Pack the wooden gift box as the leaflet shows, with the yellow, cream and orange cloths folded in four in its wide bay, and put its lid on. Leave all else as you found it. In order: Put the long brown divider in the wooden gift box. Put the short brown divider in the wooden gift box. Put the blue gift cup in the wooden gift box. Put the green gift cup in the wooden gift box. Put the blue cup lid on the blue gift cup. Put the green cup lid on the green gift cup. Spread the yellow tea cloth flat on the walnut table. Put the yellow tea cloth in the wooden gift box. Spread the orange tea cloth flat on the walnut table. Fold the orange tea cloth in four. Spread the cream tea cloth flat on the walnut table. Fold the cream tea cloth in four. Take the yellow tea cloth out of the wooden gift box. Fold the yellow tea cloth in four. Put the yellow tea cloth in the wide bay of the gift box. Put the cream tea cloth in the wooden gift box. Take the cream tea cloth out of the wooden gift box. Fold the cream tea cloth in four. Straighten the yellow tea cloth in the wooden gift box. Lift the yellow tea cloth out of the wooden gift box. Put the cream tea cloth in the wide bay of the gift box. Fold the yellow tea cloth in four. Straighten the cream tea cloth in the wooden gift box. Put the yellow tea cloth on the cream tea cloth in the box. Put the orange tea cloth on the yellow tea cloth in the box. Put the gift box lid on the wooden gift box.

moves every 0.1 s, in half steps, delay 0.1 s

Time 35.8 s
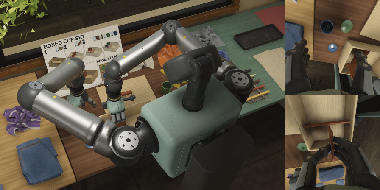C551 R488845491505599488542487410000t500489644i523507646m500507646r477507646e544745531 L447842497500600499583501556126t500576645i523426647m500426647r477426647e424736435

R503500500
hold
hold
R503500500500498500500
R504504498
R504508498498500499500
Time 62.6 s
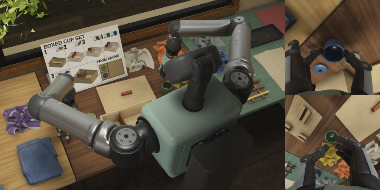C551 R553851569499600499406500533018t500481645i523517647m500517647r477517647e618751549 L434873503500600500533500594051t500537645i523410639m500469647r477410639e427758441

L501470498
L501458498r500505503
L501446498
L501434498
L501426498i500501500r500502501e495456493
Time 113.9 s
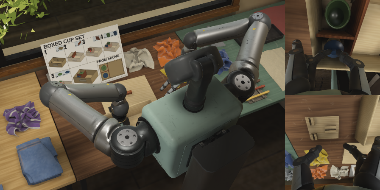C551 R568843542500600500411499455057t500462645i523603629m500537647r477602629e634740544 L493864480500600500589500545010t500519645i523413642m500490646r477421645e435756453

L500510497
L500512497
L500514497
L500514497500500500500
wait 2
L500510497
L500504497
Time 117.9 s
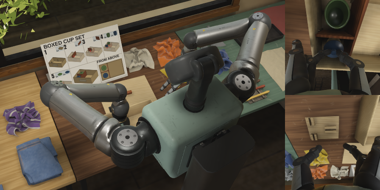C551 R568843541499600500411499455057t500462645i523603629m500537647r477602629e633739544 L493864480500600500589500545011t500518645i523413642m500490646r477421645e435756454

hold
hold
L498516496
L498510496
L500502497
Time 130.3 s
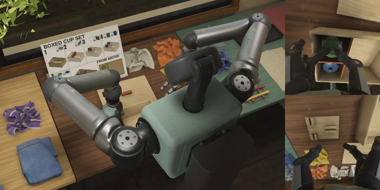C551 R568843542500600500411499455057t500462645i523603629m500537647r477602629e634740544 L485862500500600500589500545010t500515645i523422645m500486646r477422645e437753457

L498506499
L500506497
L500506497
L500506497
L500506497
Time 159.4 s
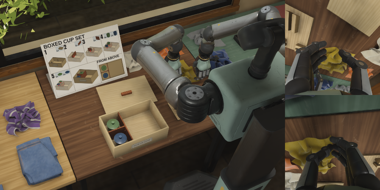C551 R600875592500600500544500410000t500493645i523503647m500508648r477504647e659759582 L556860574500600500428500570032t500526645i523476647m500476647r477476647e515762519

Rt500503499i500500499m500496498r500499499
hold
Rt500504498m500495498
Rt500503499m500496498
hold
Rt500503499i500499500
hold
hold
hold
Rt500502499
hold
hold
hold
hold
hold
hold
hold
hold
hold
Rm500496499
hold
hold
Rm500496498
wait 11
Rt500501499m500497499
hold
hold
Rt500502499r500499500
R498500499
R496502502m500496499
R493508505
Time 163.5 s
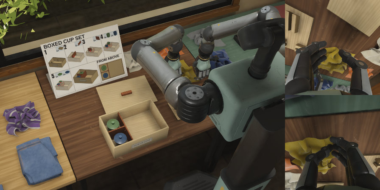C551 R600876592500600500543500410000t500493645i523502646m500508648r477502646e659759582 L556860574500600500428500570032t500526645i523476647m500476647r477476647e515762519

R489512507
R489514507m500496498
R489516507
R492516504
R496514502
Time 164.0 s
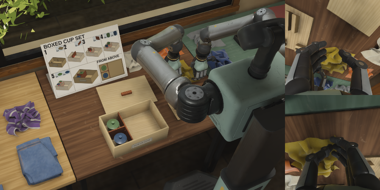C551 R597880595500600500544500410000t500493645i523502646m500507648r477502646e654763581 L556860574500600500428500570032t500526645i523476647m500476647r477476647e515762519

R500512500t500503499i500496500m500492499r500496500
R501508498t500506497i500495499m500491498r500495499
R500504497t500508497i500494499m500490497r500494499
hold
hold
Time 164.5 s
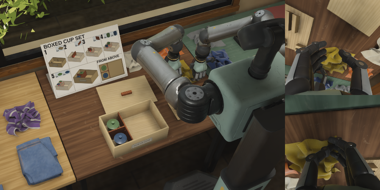C551 R597882595500600500544500410000t500494645i523497645m500506648r477497645e653764581 L556860574500600500428500570032t500526645i523476647m500476647r477476647e515762519

Rt500509497m500490497
hold
R504504495
R507504491e500496500
R513504487
R516504482
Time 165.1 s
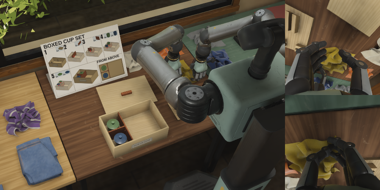C551 R598882594500600500544500410000t500494645i523496645m500506649r477496645e654763581 L556860574500600500428500570032t500526645i523476647m500476647r477476647e515762519

R516504482
R518504484m500490496
R518504484
R516504482
R515504484
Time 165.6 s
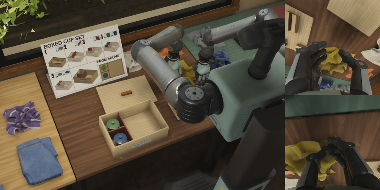C551 R602882590500600500544500410000t500494645i523496645m500506648r477496645e658762581 L556860574500600500428500570032t500526645i523476647m500476647r477476647e515762519

R515504484
R517504485
R518504484
R516504482
R515504484
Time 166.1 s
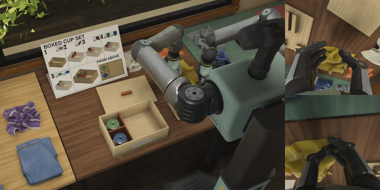C551 R605882587500600500543500410000t500494645i523496645m500506648r477496645e661762582 L556860574500600500428500570032t500526645i523476647m500476647r477476647e515762519

R513504487
R511504489
R510504490
hold
hold
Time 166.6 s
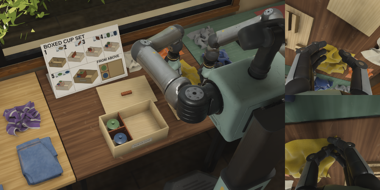C551 R607882585500600500544500410000t500494645i523496645m500506648r477496645e664762582 L556860574500600500428500570032t500526645i523476647m500476647r477476647e515762519

R504504495
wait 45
Lt500499500i500501500m500501500r500501500
L502502497t500496500i500504500m500505500r500504500
L506508499t500495500i500505500m500506500r500506500
L508514499t500495500i500505500m500506500
L511518499t500495500i500505500m500506500r500506500
L516522500t500495500i500505500m500506500r500506500
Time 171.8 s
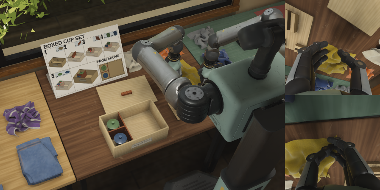C551 R607882585500600500543500410000t500494645i523496645m500506648r477496645e664762582 L557863574500600500428500570022t500521645i523481647m500482647r477482647e517764520

L518526499t500495500i500505500m500506500r500506500
L518528499t500495500i500505500m500506500r500506500
L518528499t500495500i500505500m500506500r500506500
L519528502t500495500i500505500m500506500r500506500
L517528501t500495500i500505500m500506500r500506500
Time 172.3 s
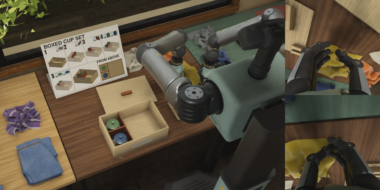C551 R607882585500600500543500410000t500494645i523496645m500506648r477496645e664762582 L562870574500600500428500570007t500515645i523488647m500490647r477490647e522769521

L518530499t500495500i500505500m500505500r500505500
L514528498t500495500i500506500
L508526499t500495500
L504524498t500498499i500501499m500502499r500502499
L501520498t500495498i500502499m500504498r500503499
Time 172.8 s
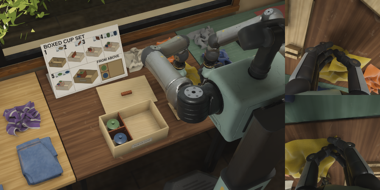C551 R607882585500600500543500410000t500494645i523496645m500506648r477496645e664762582 L566879575500600500428500570000t500509645i523495647m500494648r477496647e527774522

L500518497t500492496i500504498m500508497r500506498
L498514499
L498508499
hold
L500504497
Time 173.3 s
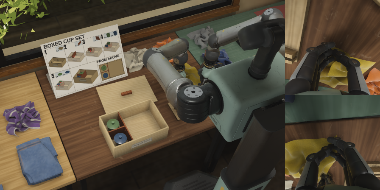C551 R607882585500600500543500410000t500494645i523496645m500506648r477496645e664762582 L566882575500600500429500570000t500508644i523498645m500495647r477501645e528776522

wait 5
L498502496
L497502490500502500500
R502504494 L497504485500504500500
R503504492 L496502482500506500500
R505504491 L495502481500506500500
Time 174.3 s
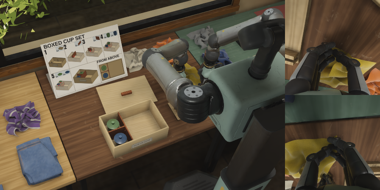C551 R608882585500600500543500410000t500494645i523496645m500506648r477496645e664762582 L566882573500600500430500571000t500508644i523498645m500495647r477502645e525776521

L495504481500506500500
R503504492 L496504479500506500500
R505504491 L496502479500506500500
L496502479497506500500
R503504492 L495504481497506500500
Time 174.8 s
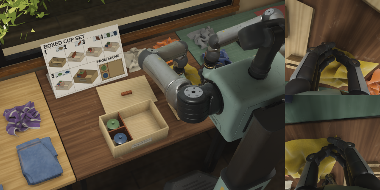C551 R608882584500600500544500410000t500494645i523496645m500506648r477496645e664762582 L565882569500600501434500575000t500508644i523498645m500495647r477502645e522775520

R503504492 L495504481500506500500
R503504492 L496502479500506500500
R503504492 L496502479500506500500
R505504491 L495504481500506500500
L495504481e492498497
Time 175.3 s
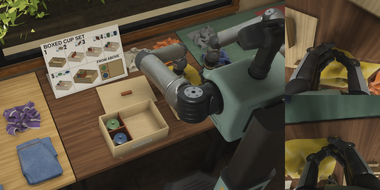C551 R608882583500600500544500410000t500494645i523496645m500506648r477496645e665762582 L564882565500600501439500579000t500508644i523498645m500495647r477502645e518775518

R503504492 L495504478499504502500e492496497
R503504492 L496504479499506502500e494496498
R505504491 L496504479500506500500e492500497
L496504482500506500500e492504494
R503504492 L495504483
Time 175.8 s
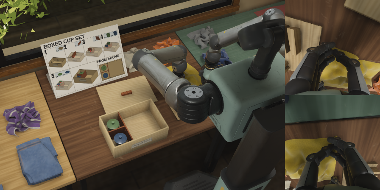C551 R609882582500600500544500410000t500494645i523496645m500506648r477496645e665762582 L564882561500600501442500581000t500508644i523498645m500495647r477502645e516774517

L496504486497502500500
L497504490497502500500
L498504493500502500500
hold
hold
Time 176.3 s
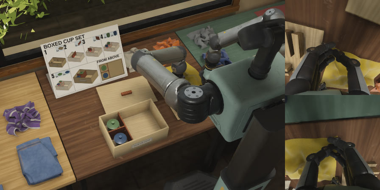C551 R609882582500600500544500410000t500494645i523496645m500506648r477496645e665762582 L563882559500600500444500583000t500508644i523498645m500495647r477502645e515774516

hold
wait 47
R504494495 L499494494
R502482497 L498482496
R499468502503500500500t500508496 L499468502
R496460505 L498462506502502501500
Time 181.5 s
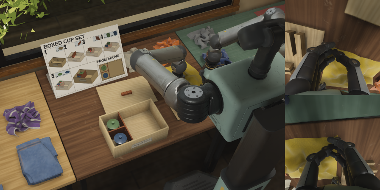C551 R609879582500600500544500410000t500495645i523496645m500507649r477496645e667760582 L563879559500600500444500583000t500508644i523498645m500494648r477502645e514772516

R485466519506500502500 L493466522505502504500
R473478537509500505500t500499500i500508502m500497498r500508502 L486478540508502503500
R465488551511500506500m500498498e472492501 L482488555509504505500t500498499i500498501m500503498r500496501
R462496554511500506500r500507501 L482494562512506507500
R461498556512500507500 L480496564514506508500
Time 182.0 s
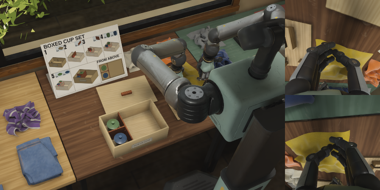C551 R602874593496600508543509410000t500493645i523503647m500508648r477502647e663756582 L559874571496600508447492585000t500508644i523497645m500494647r477499646e516767519

R461496556513500506500t500501499i500501500m500497498 L479496562512506507500t500498499
R461494556513500506500t500502499m500496498 L482494562512506507500
R461496553512500507500 L480494561514506508500i500499500m500503499
R459498555512500507500t500503499i500499500r500499500 L479496562514506508500t500498499
R459496555513500506500 L479496562512506507500
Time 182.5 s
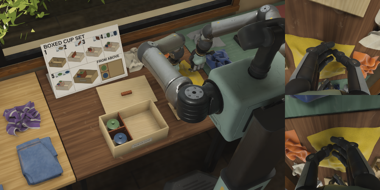C551 R591873609491598519543521412000t500493645i523503647m500508648r477504646e656758582 L553873589490598519453478586000t500508644i523496646m500494647r477498646e523767522

R461496556513500506500 L479496562513504506500
R462496554512500507500t500502499i500500499 L481496559513504506500
R468502546512500507500 L483502550512504507500
R476510534509500505500 L487510539511504506500
R484520520506500502500 L494520523
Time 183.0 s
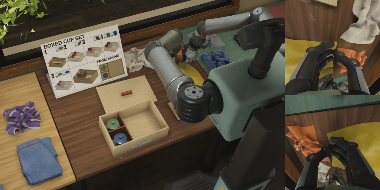C551 R582873623486595529541532415000t500494645i523503646m500508648r477503646e650761580 L549873604486595529458468585000t500508644i523496646m500494647r477498646e529768525

R493526509504500501500 L495526509
R497530500 L497530500502500501500
R500526500 L498526499
R501520498e484516495 L501518496
R500514497t500505498i500495500m500491498r500495499e487510494 L501512496
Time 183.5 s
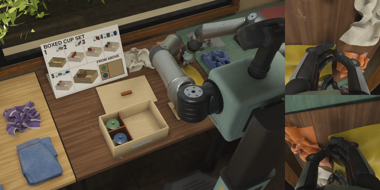C551 R580881625485594531541534415000t500494645i523503646m500508648r477503646e645767578 L548881607485594531459466585000t500508644i523496646m500494647r477498646e535774525

Rt500508496i500493499m500489497r500493498 L500506497m500506498r500502500
Lt500495498i500502500m500508498r500503499
Rt500509497m500490497r500497499 Lt500493497i500502499m500508497r500504499
hold
hold
hold
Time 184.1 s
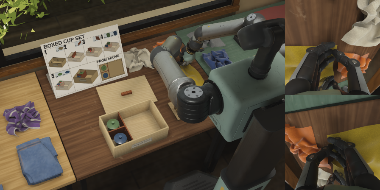C551 R580882625485594531541534416000t500494645i523496645m500506649r477496645e645767578 L548882607485594531459466584000t500507644i523498645m500494648r477502645e535775525

Rm500490496 L497498498
L497500498
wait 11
L500502497
L500506497
hold
R500504497 Lm500507498
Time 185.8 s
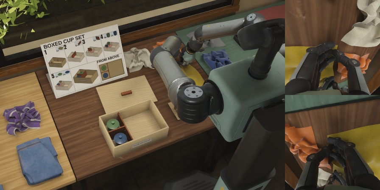C551 R580882625485594531541534416000t500494645i523496645m500506648r477496645e645767578 L548882607485594531459466584000t500508644i523498645m500495647r477502645e535775525

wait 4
R503504500 L495506496
R504504501 L492506497
R509504502 L488504496
R510504503 L487504494
R512504504 L485506493
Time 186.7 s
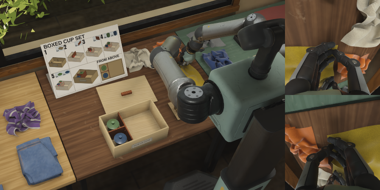C551 R581882626485594531541534416000t500494645i523496645m500506648r477496645e645767578 L547882607485594531459466584000t500508644i523498645m500495647r477502645e534775524

R512504504 L485504493
R512504504 L485504493
R512504504 L485504493
R512504504e508518499 L485504493
R513504503 L487504494
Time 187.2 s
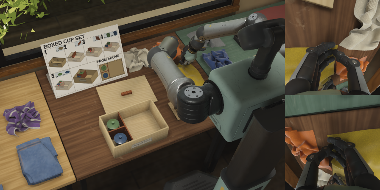C551 R583882627485594531542534416000t500494645i523496645m500506648r477496645e648768579 L544882606485594531459466584000t500508644i523498645m500496647r477502645e531775524

R513504503500502500500 L487504494
R512504504 L485504493
R510504503 L485504493
R509504502 L488504496
R507504501 L491504495
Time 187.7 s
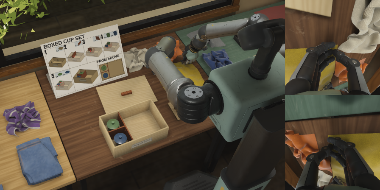C551 R585882629485594531541535415000t500494645i523496645m500506648r477496645e650768579 L541882605485594531459466584000t500508644i523498645m500496647r477502645e529775523

R507504501
L495504496
R506504499
hold
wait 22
R504500498 L495500496e509496505
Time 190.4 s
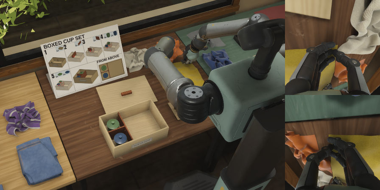C551 R586882629485594531541535415000t500494645i523496645m500506648r477496645e650768579 L540882605486594531459466584000t500508644i523498645m500496647r477502645e529775523

R504494498 L495494496e506492505
R504486498 L498486496
R502476497t500508496 L501478496
R501472496 L502472497
R500474497 L500474497
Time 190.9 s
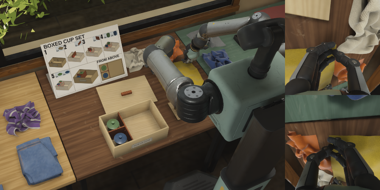C551 R586879629485594531541534415000t500495645i523496645m500507649r477496645e652765580 L540879605485594531459466585000t500507644i523498645m500494648r477502645e527770523

R500486497 L500486497
Rt500499500i500508502m500497498r500508502 Lt500496499i500499501m500504498r500497501
Lt500498499i500498501m500503498r500496501
Rt500499500m500497498 L500498497t500499499m500503498
Rt500500499m500497498
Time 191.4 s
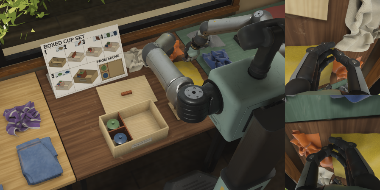C551 R586876629485594531541534415000t500493646i523502646m500508649r477502646e652764580 L540877605485594531459466585000t500508644i523497645m500494648r477499646e526769523

Rt500502499i500501500r500501500
Rm500497498r500499500
Rt500503498i500499499m500496498 L500496497
hold
Rt500503499
Rt500503499r500499499
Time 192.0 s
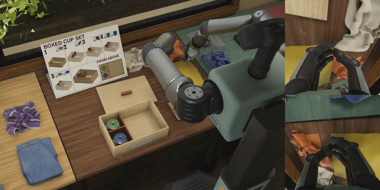C551 R586876629485594531541534415000t500494645i523503646m500508648r477502646e652764580 L539877605485594531459466584000t500508644i523496646m500494647r477498646e526769523

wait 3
R504496488497500498500 L507496488497500498500
R510494477491500495500t500497500i500505501m500501499r500505501 L513494477491500495500t500503500i500495501m500498499r500495501
R514492466487500494500t500485501i500516502m500512500r500517502 L518492468487500494500t500514501i500484501m500487500r500483501
R519490456483500492500t500476500i500525501m500520499r500526501 L522490459483500492500t500522501i500478501m500479500r500479501
R520490452482498491500t500476500m500519499 L525490456482500491500t500522501i500481500m500481500r500476500
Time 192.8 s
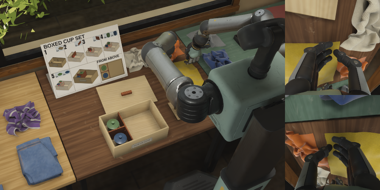C551 R590875622489597522542524412015t500484645i523515647m500516648r477515647e653763581 L543876599489597522458476587015t500518645i523485647m500485647r477486647e525768523

R520492452480498490500i500516499m500515499r500516499 L525490456480500490500t500515500i500485500m500485499
R520494452480500490500 L522492456480500490500
R519492454482500491500t500497500m500504500 L522492456479500491500
R518492458483500492500t500499500m500501500 L521492460482500491500m500498500
R516494464486500492500 L519492466485500493500
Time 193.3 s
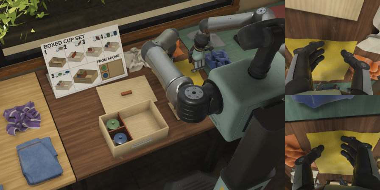C551 R595874609498600505544505410045t500468645i523530646m500531647r477531646e654761581 L550873587498600504456495590044t500532645i523470647m500470646r477470647e526767523

R512498471488500493500 L515498471488500496500
R507502478491500495500 L510502480492500497500
R504508488 L504508488
R502512494498500499500 L502510494498500499500
L501508496
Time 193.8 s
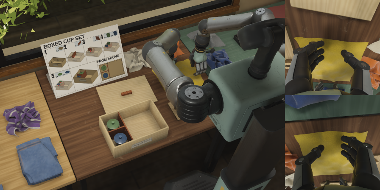C551 R597875605501600498544498410045t500468645i523531646m500531647r477531646e653762581 L552875583501600498456502590045t500532645i523470647m500470646r477470647e526767524

hold
hold
hold
R501504498 L500502497
R501508498 L501508496
R503514500 L502514494
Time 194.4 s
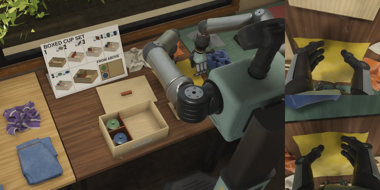C551 R597876605501600498544497410045t500468645i523531646m500531647r477531646e652763581 L553876583501600498456503590045t500532645i523470647m500470646r477470647e527768524

R504518501 L501518493
R504518501 L499518494
R503516500 L501516496
R501512498 L501514496
R501510498 L500510497
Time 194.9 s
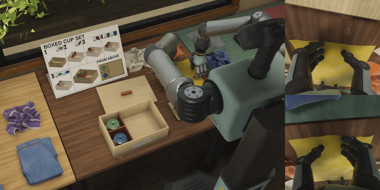C551 R598882606501600498544497410045t500468645i523531646m500531647r477531646e651766580 L553881582501600498456503590045t500532645i523470647m500470646r477470647e529772524

R501506498 L500506497
R500504497 L501504496
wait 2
L500502497t500499500
hold
Rt500501500i500499500m500498500r500499500 Lt500498500i500502500m500501500r500502500
Rt500504500i500495500m500495500r500496500 Lt500495500i500505500m500505500r500505500
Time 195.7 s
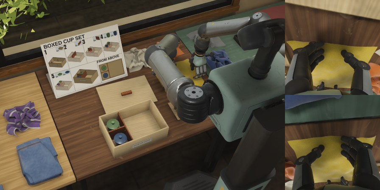C551 R598882606501600499544498410044t500469645i523531646m500531647r477531646e651767580 L553882582501600498456502590045t500532645i523470647m500470646r477470647e529773524

hold
Rt500504500m500495500r500496500 Lt500495500i500505500m500505500r500505500
Rt500504500i500496500m500495500r500496500 Lt500495500i500505500m500505500r500505500
Rt500504500i500496500m500495500r500496500 Lt500495500i500505500m500505500r500505500
Rt500504500i500496500m500495500r500496500 Li500505500m500505500r500505500
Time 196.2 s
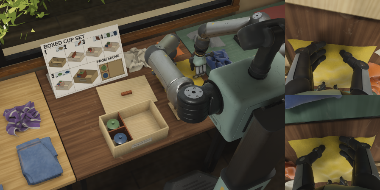C551 R598882606501600499544498410034t500472644i523525646m500524647r477526646e651767580 L553882583501600498456502590033t500527645i523476647m500476646r477476647e529773524

Rt500504500i500496500m500495500r500496500 Lt500495500i500505500m500505500r500505500
Rt500504500i500496500m500495500r500496500 Li500505500m500505500r500505500
Ri500496500m500495500r500496500 Lt500496500i500505500m500505500r500505500
Rt500504500i500496500m500495500r500496500 Lt500496500i500505500m500505500r500505500
Ri500496500m500495500r500496500 Lt500496500i500505500m500505500r500505500
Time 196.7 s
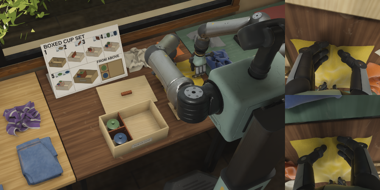C551 R598882606501600498544498410024t500476644i523519646m500517647r477520646e651767580 L553882582501600498456502590021t500522645i523483647m500483646r477483647e529773524

Rt500504501i500496501m500495500r500496501 Lt500496500i500505500m500505500r500505500
Ri500496501m500495500r500496501 Lt500496500i500505500m500505500r500505500
Rt500504501i500495500m500495500r500496500 Lt500496500i500505500m500505500r500505500
Rt500505500i500494500m500494500r500494500 Lt500496500i500505500m500505500r500505500
Rt500505500i500494500m500494500r500494500 Lt500496500i500505500m500505500r500505500
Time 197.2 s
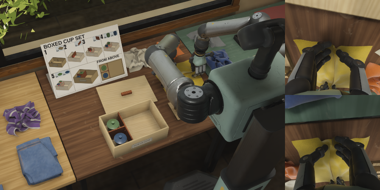C551 R598882606501600498544498410014t500480645i523513647m500511647r477515647e651767580 L553882582501600498456502590009t500518645i523490647m500490646r477490647e530773524

Rt500505500i500495500m500494500r500495500 Lt500496500i500505500m500505500r500505500
Rt500505500i500494500m500494500r500494500 Lt500496500i500505500m500505500r500505500
Rt500505500i500494500m500494500r500494500 Lt500496500i500505500m500505500r500505500
Rt500505500i500494500m500494500r500494500 Lt500495500i500505500m500506500r500505500
Rt500505500i500494500m500498499r500494500 Lt500495500m500502499
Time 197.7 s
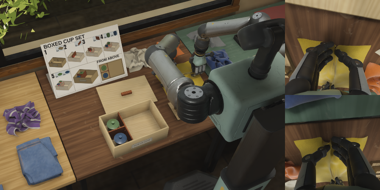C551 R598882606501600498544498410002t500485645i523505647m500505648r477506647e651767580 L553882582501600498456502590003t500515645i523496647m500494648r477497647e530773524

Rt500503499i500499499m500497498r500498499 Lt500496498i500502499m500504498r500502499
Rt500507498i500497499m500494498r500497499 Lt500491496i500503498m500507497r500504498
Rt500509496i500496498m500491497r500496498 Lt500490496i500504498m500509497r500504498
hold
Rt500509496
hold
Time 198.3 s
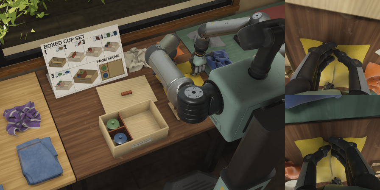C551 R598882606501600498544498410001t500487645i523499646m500505648r477500646e651767580 L553882582501600498456502590001t500512645i523502645m500493648r477502646e530773524

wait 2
R502500497 L500500497
R502496497 L500494497
R501488498 L498488496
R501478498 L498480496
R501470498502500501500 L497472498502500501500
R501468498 L498466499
